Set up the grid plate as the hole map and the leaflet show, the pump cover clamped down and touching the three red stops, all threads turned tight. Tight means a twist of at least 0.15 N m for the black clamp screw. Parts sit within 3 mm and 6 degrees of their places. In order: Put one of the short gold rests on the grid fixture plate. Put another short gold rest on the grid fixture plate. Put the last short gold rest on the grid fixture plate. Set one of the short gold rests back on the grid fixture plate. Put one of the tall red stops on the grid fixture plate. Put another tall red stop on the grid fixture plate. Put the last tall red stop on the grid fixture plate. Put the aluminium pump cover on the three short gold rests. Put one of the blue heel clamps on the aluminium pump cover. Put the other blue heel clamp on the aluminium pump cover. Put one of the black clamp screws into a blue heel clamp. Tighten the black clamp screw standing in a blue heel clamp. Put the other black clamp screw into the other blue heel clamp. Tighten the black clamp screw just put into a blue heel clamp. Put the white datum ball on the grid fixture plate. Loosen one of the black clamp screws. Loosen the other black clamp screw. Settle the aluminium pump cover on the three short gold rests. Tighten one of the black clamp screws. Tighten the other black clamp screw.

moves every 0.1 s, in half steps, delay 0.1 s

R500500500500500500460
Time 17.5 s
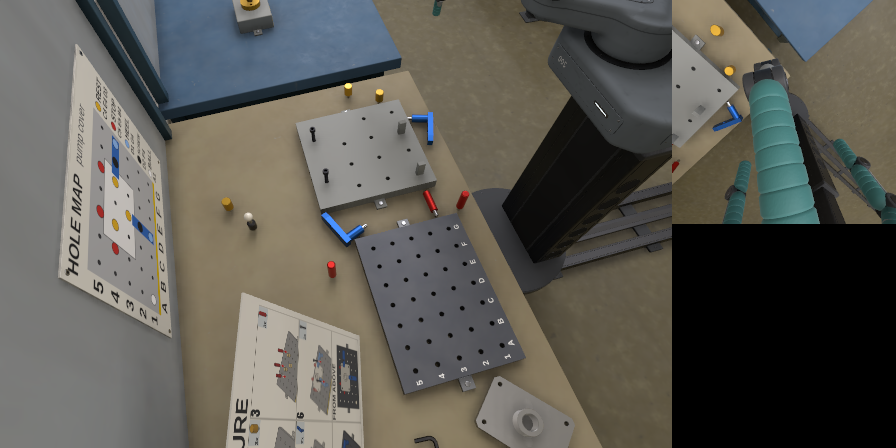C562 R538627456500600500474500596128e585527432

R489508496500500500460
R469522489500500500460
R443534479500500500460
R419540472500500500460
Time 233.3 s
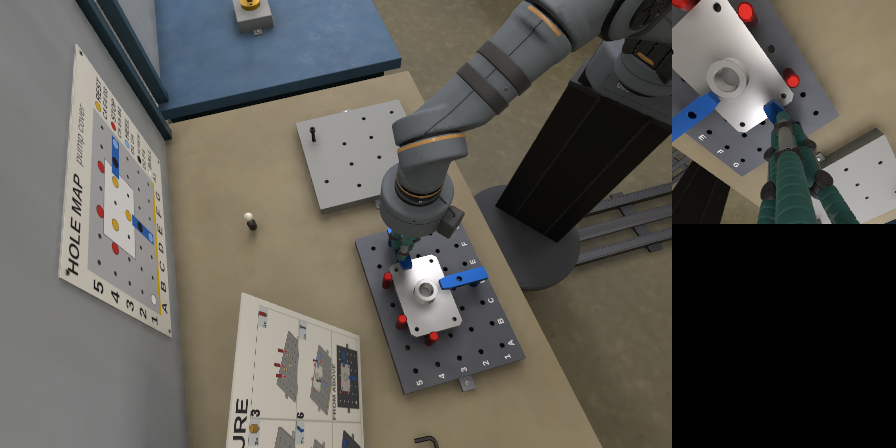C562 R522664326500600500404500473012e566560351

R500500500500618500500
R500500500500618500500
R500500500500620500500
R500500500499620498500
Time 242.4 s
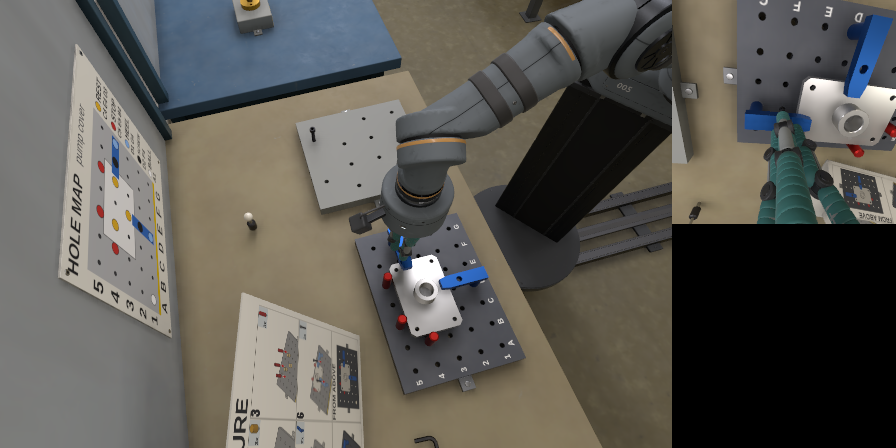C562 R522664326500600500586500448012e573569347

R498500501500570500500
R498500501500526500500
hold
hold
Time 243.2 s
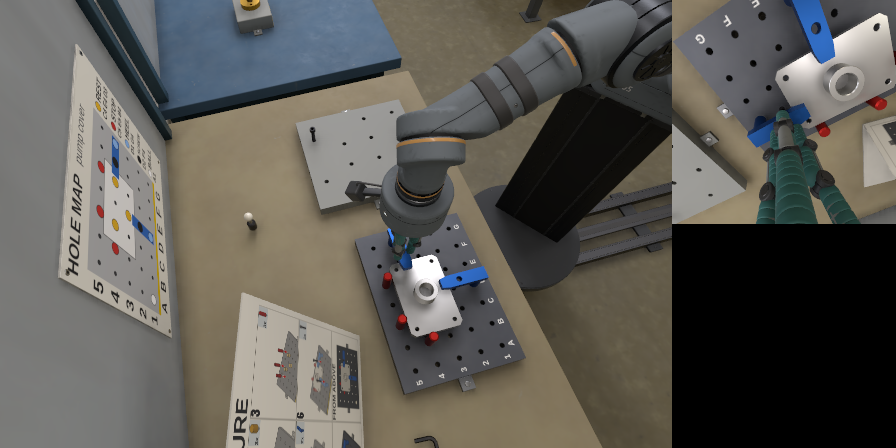C562 R522664326500600500547500412018e574572347

hold
hold
R500498500
hold
hold
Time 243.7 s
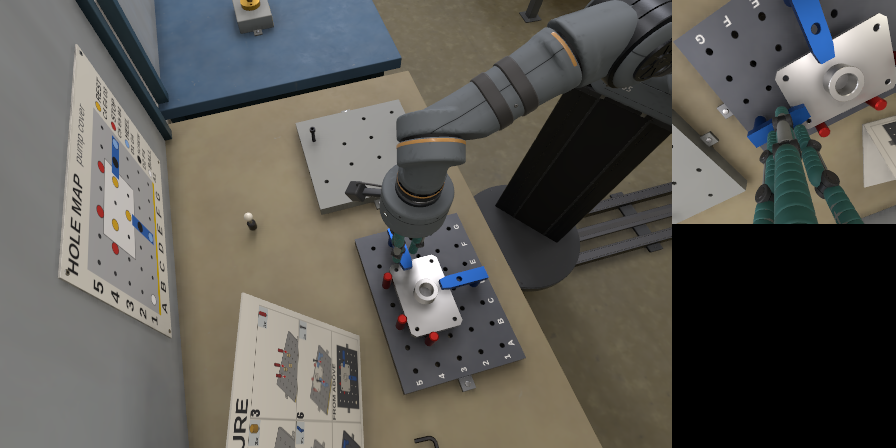C562 R522664326500600500547500412024e574571346

hold
R500498500500452500500
R500498500500404500500
R498500501500384500500
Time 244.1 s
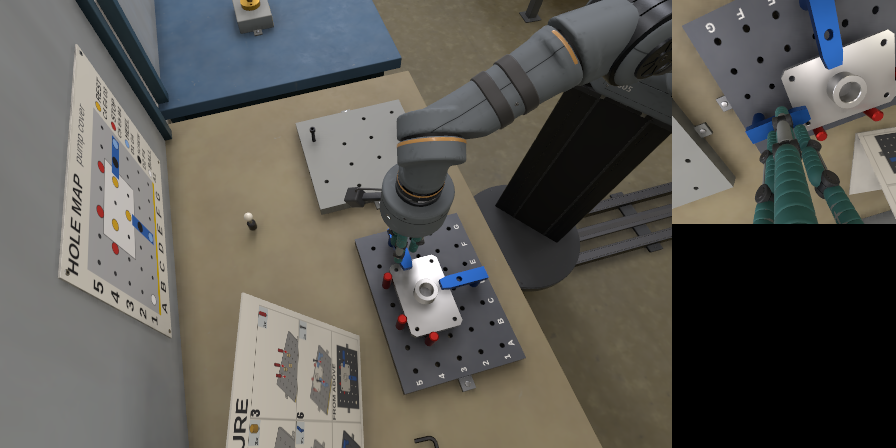C562 R522664326500600500567500426024e574571347

R500500500500384500500
R502500499500384500500
R500500500500382500500
R498500501500382500500
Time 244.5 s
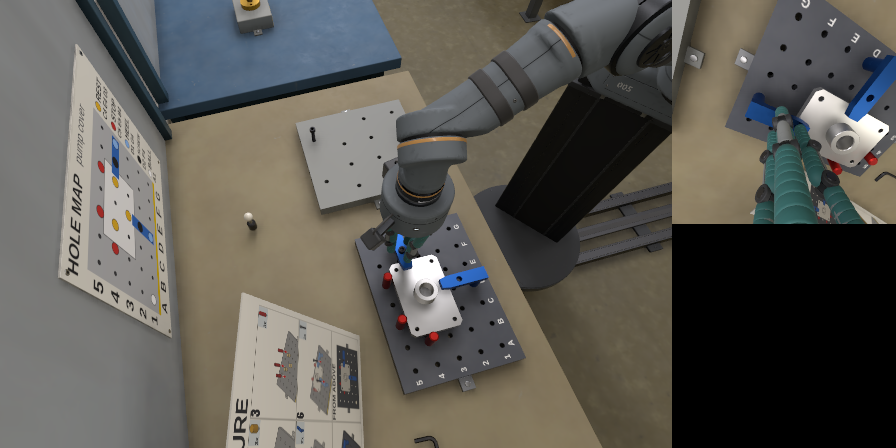C562 R522664326500600500600500503024e572568347

R500500500500384500500
R500500500500384500500
R500500500500384500500
R500502500500384500500
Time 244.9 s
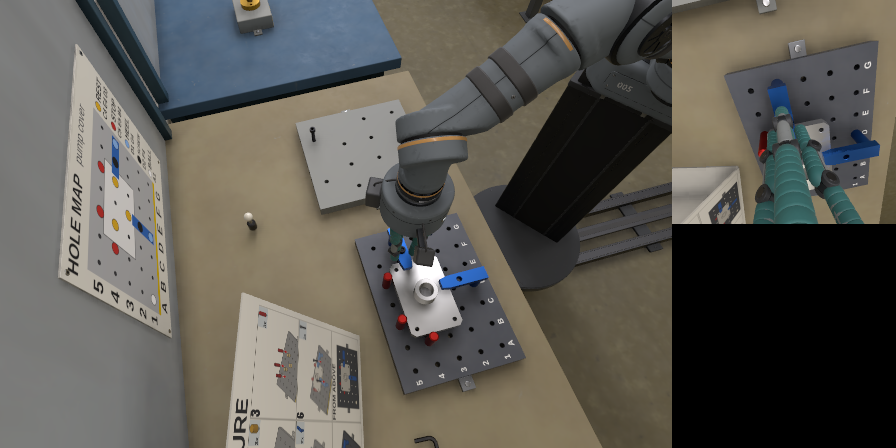C562 R522664326500600500562500579024e571565348

R500500500500384500500
R500500500500384500500
R500502500499390498500
R500502500499432498500
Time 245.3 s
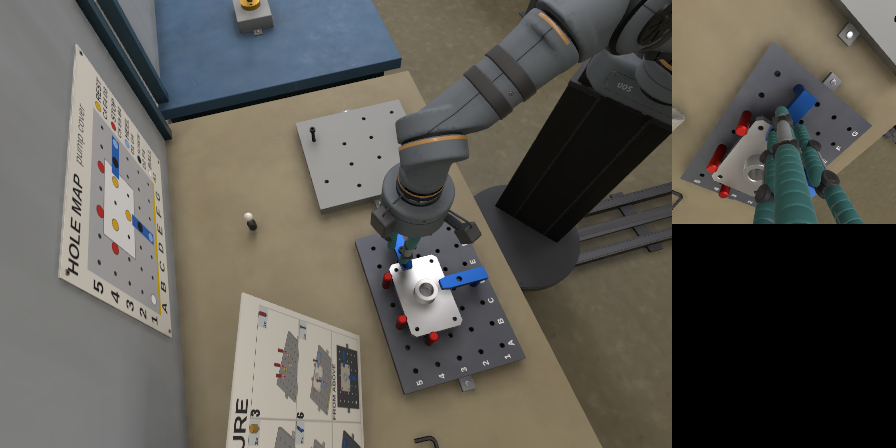C562 R522664326500600500480500598024e569562349

R500500500500476500500
hold
hold
hold
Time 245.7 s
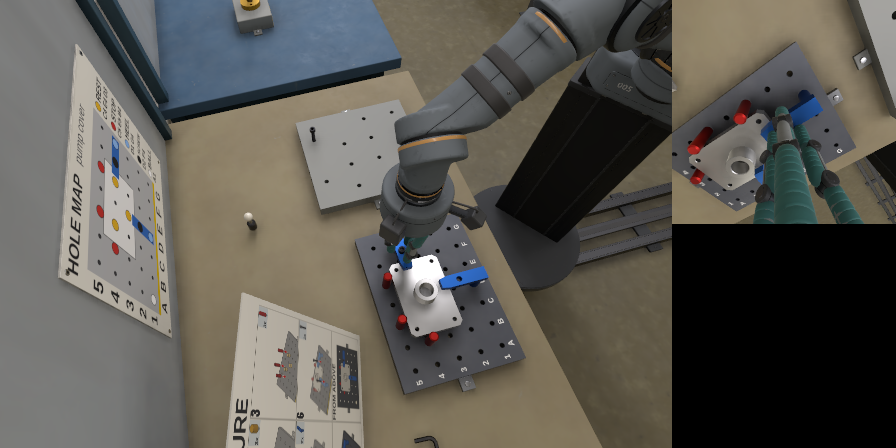C562 R522664326500600500461500592024e568562349

R498500501500500500475
hold
hold
hold
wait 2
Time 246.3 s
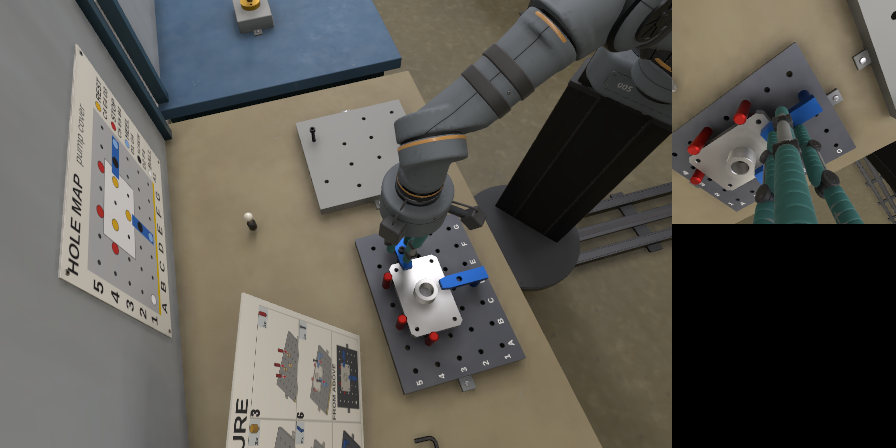C562 R522664326500600500461500592024e568562349

hold
hold
hold
hold
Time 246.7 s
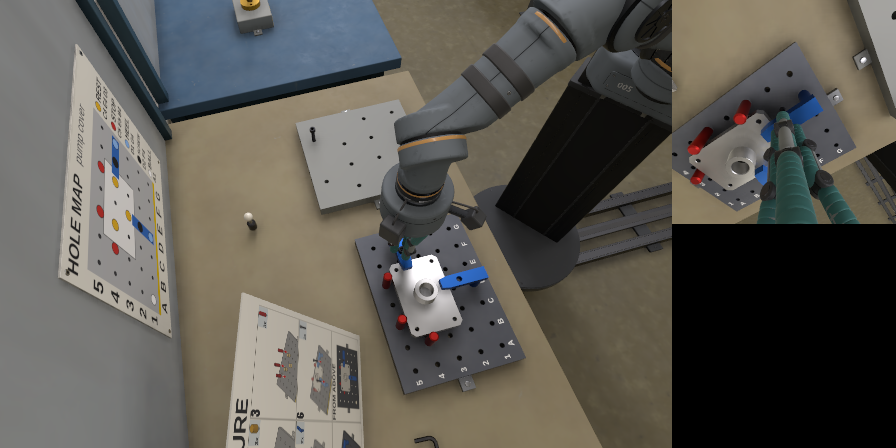C562 R522664326500600500461500592012e568562349

hold
hold
hold
hold
